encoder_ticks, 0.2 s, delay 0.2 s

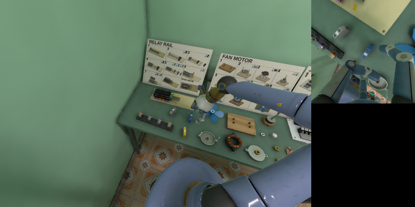R joints 52 56 81 116 134 -54 -43, 458 118 77, -2 33 -94, 2 -94 -33, 70, tips 0 28 103, 44 26 147, -43 25 147. Torso joints 471. Base. Head 20 53. Camera 10 177 687, 57 21 -80, 35 -94 0
2639,2681,2966,3363,3569,1430,1558,70,0,28,103,44,26,147,-43,25,147,471,0,0,2048,2278,2649

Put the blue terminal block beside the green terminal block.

2629,2686,2954,3365,3560,1440,1564,70,0,28,103,44,26,146,-44,25,147,471,0,0,2048,2277,2649
